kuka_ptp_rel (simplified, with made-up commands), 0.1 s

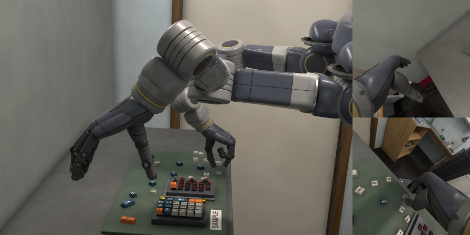R joints 27 85 -106 86 110 -101 -138, 362 -150 48, 0 0 -100, -95 -31 0, 11, tips 15 28 124, 15 66 125, 7 44 74, -10 40 66, -22 39 60. L joints 5 96 70 74 -54 -101 -70, 523 481 287, 0 0 -100, -100 0 0, 96, tips 15 12 123, 21 -106 124, 4 -106 125, -13 -107 122, -28 -104 102. Torso joints 580. Base. Camera 344 1189 607, 11 -95 -30, -99 -12 2

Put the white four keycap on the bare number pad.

R: PTP_REL {A1 -0.21, A2 -0.70, A3 -0.36, A4 -0.44, A5 -0.62, A6 0.37, A7 -0.19}
R: GRIP(11.2)
